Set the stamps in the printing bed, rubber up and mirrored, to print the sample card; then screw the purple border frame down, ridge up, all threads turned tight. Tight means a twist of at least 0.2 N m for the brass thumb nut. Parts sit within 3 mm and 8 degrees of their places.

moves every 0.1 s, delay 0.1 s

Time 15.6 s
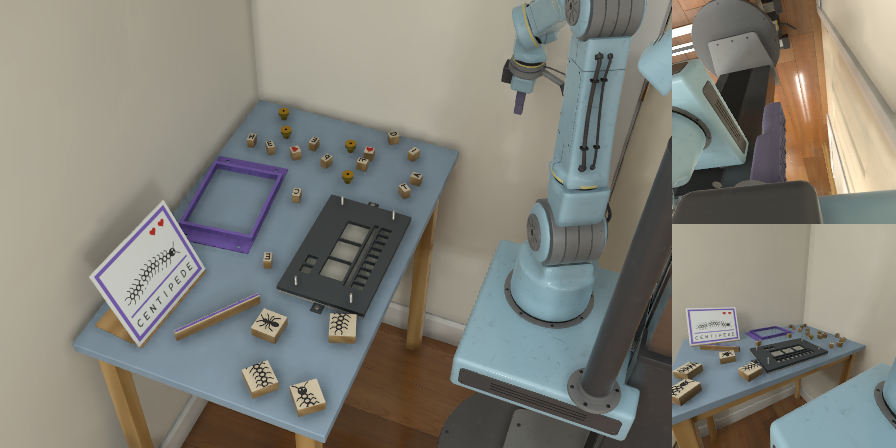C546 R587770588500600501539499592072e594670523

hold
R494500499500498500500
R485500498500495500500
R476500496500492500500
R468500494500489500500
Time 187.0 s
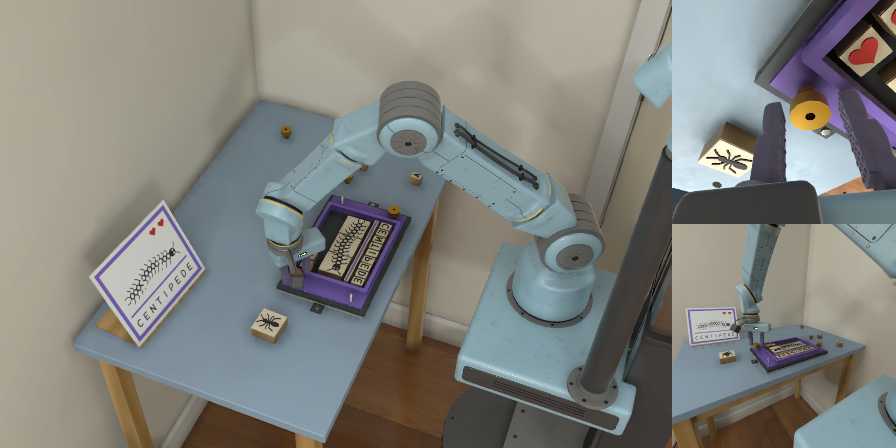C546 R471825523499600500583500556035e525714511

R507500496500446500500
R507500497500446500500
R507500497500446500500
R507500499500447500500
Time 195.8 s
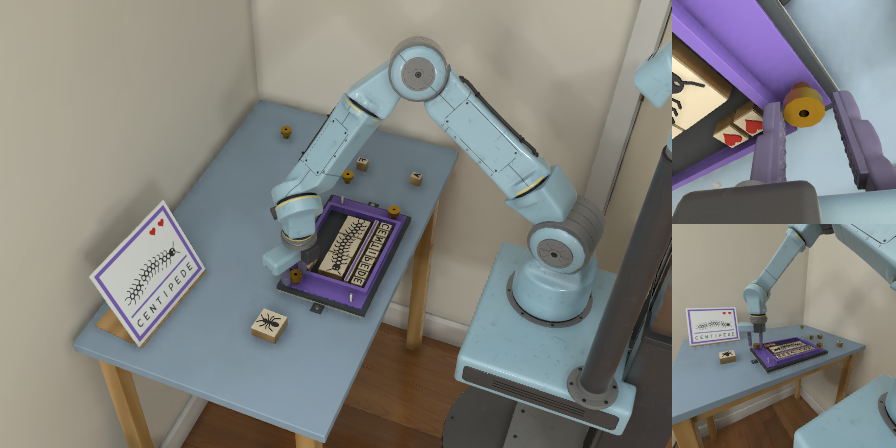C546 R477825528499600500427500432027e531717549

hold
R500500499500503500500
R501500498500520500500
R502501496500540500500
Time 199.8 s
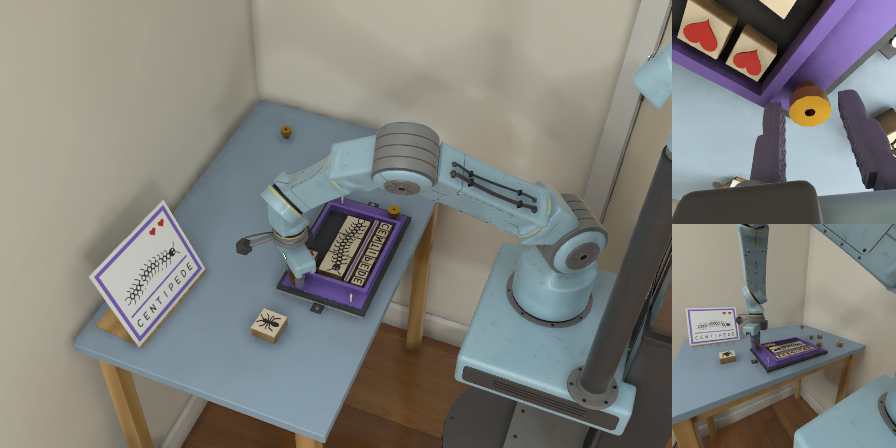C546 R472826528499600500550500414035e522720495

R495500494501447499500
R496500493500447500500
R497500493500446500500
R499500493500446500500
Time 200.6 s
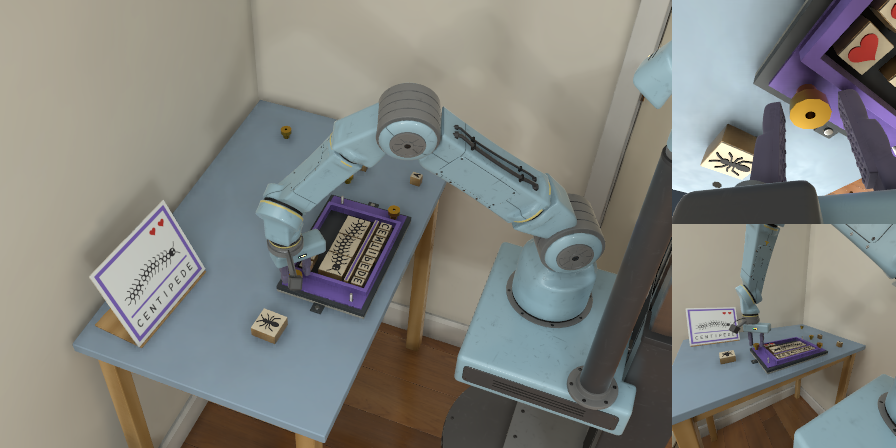C546 R471826523499600500584501554035e524715511

R506500495500446500500
R507500496500446499500
R508500498500446499500
R508500500500446500500
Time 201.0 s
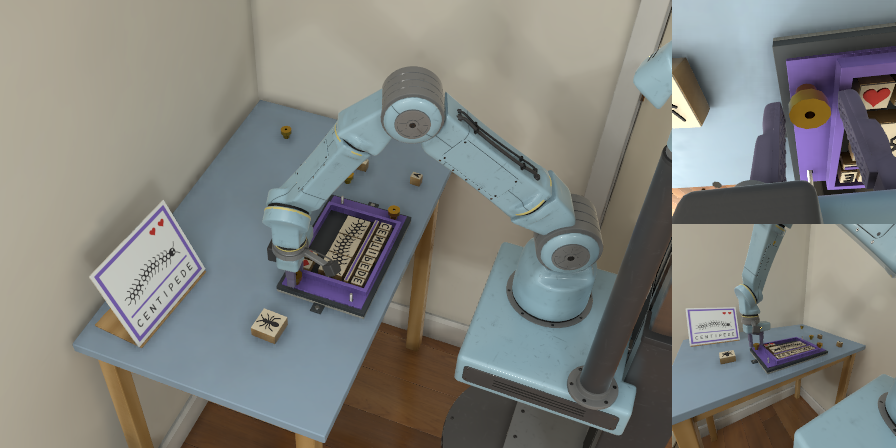C546 R474826521500600500519500598035e526713519

R508500501500445500500
R508500502500446500500
R507500504500446500500
R506500506500447500500
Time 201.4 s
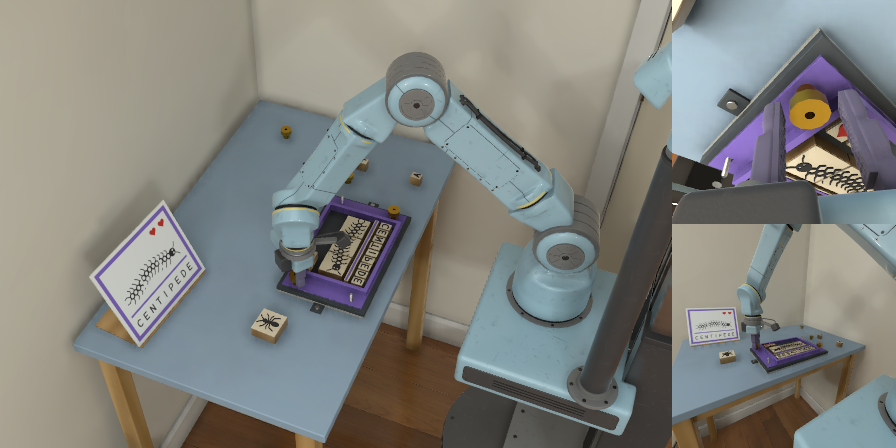C546 R477826522499600500441499581035e528712528

R504500507500445499500
R503500507500446499500
R501500508500446500500
R500500508499446500500
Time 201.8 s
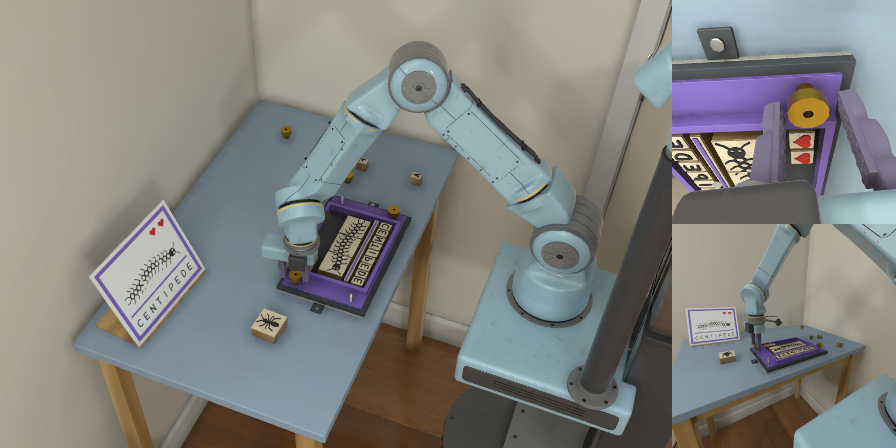C546 R479826524499600501401499512035e530713538

R499500507499448500500
R497500506500453500500
R496500504500462500500
R496501501500478500500
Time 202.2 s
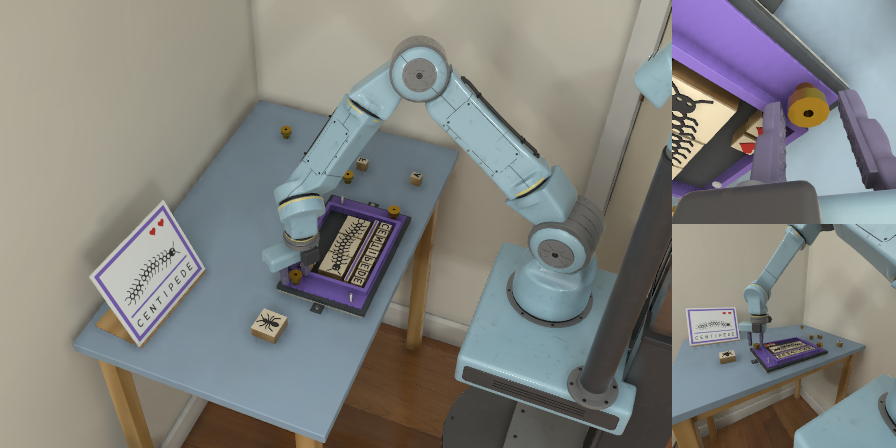C546 R478826527499600500419499442035e531716548

R498500499500493500464
R499500498
hold
hold
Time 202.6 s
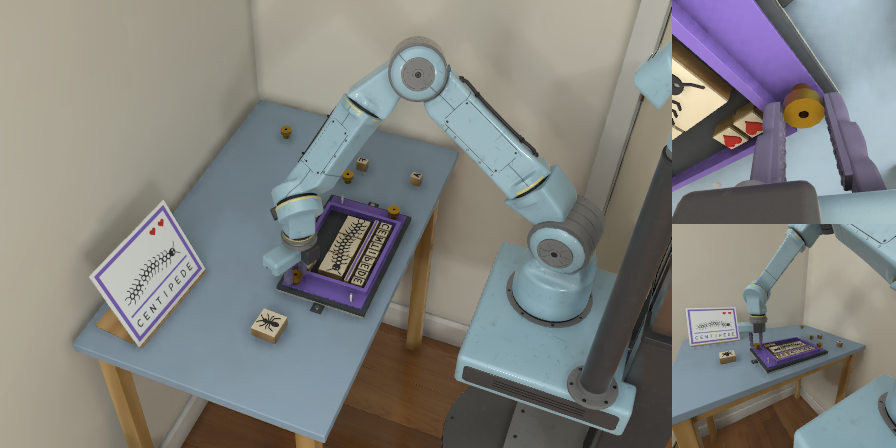C546 R477826527499600500427499432026e531717549

R500500499500506500500
R501500498500525500500
R502501496500543500500
R501501494500552500500
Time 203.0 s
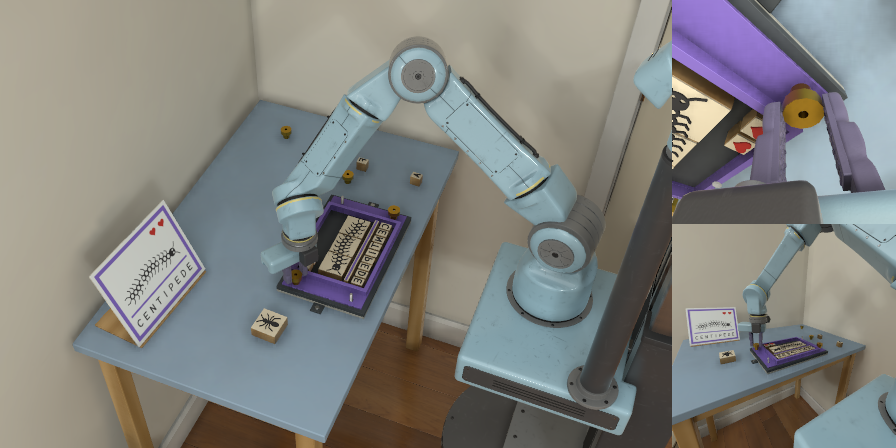C546 R477826527499600500412499452025e531716548

R500501494500555500500
R499501494500556500500
R498501494500557500500
R496501495500557500500
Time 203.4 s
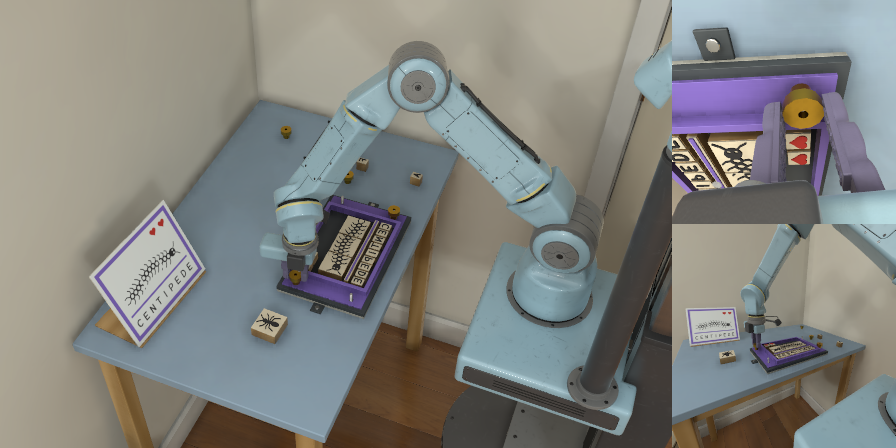C546 R478826524499600500405499533025e530713539

R495501495501558500500
R494501496501558500500
R493501498500559500500
R493501499500559501500
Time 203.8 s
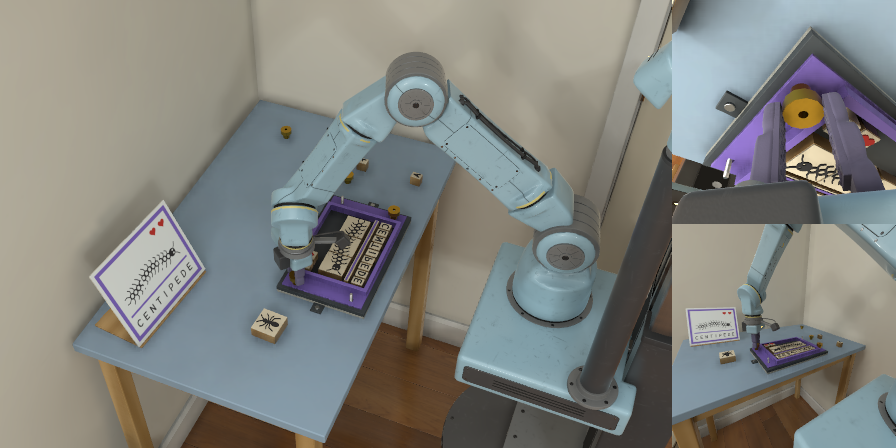C546 R476826522500600500464500593025e528712528

R493501500501558501500
R493501502500559500500
R494501503500558500500
R495501505500557500500
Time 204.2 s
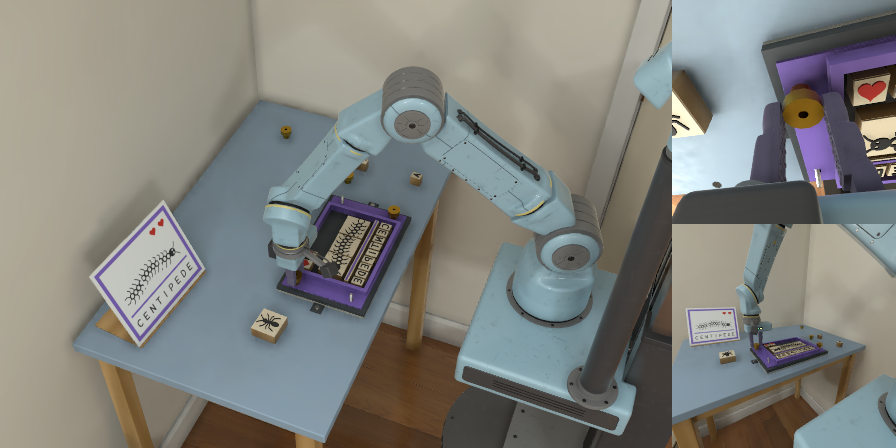C546 R473826522499600500549501587025e526713519

R495501505500558500500
R497501506501558500500
R498501507501559500500
R499501507500557501500
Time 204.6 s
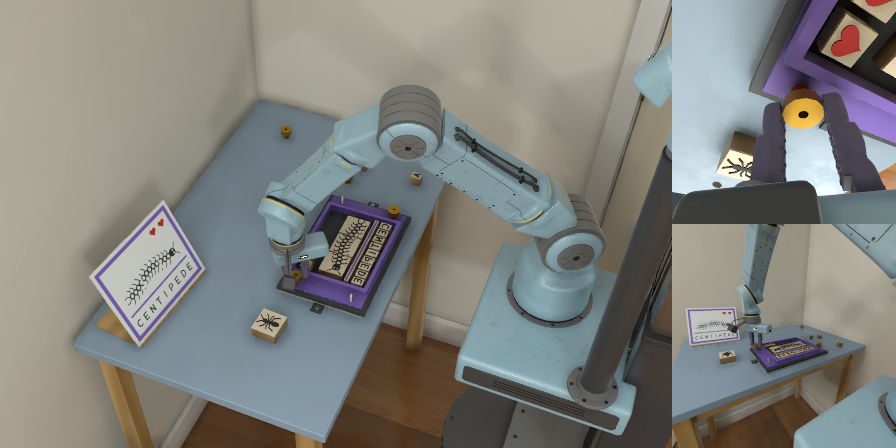C546 R472826524500600500598500518025e524715510

R501501507500557501500e498506483
R502501506500559501500e498506482
R503501506500558501500
R504501504501557500500
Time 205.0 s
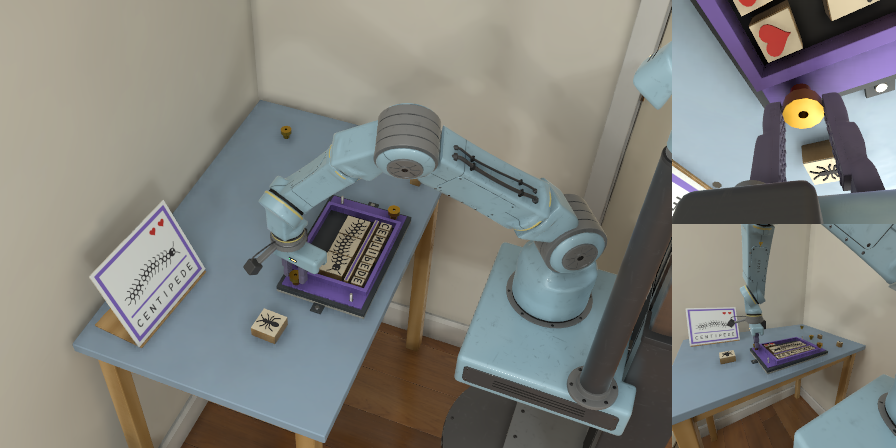C546 R472826527499600499578500437025e523717501

R505501503501557500500
R503501502500539501500
R501501501500516501500
hold
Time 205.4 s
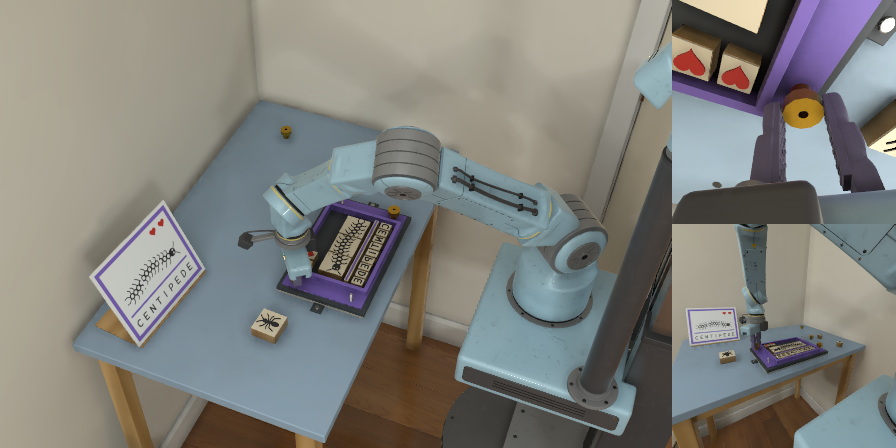C546 R474826528499600499522500402025e522720493

hold
R499501500501499500510
hold
hold
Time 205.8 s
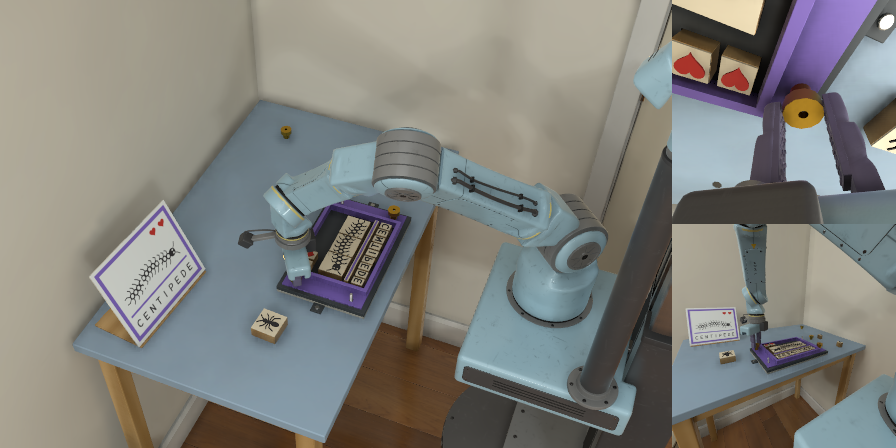C546 R474826528499600500521500402027e522721492

R500500500
R500500501500497500500
R499500502500492500500
R497499502500483500500
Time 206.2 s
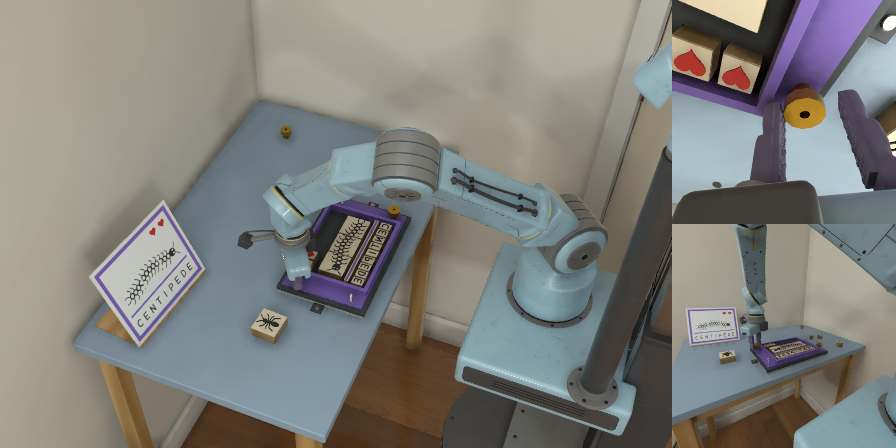C546 R474827528499600500524500403035e522721492

R496499500500469500500
R495500498500457500500
R495501496500449499500
R495500494500447499500
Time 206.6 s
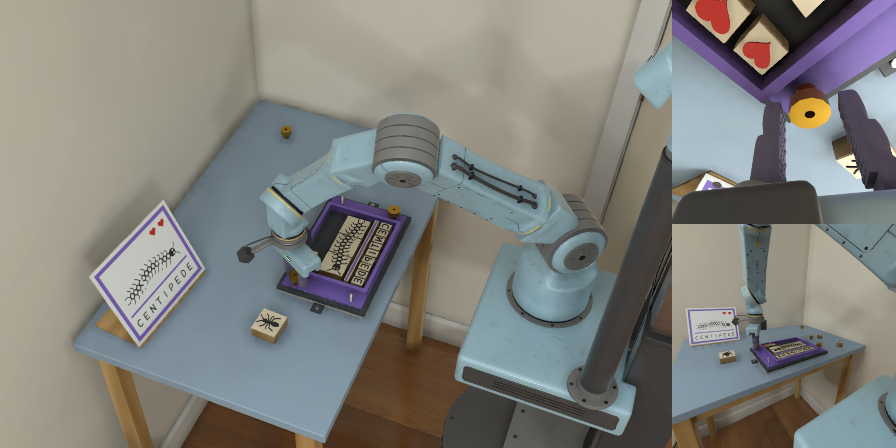C546 R472826528499600500569501427035e523719498

R496500493500446500500
R498500492500445500500
R500500492500446499500
R501500492500446499500
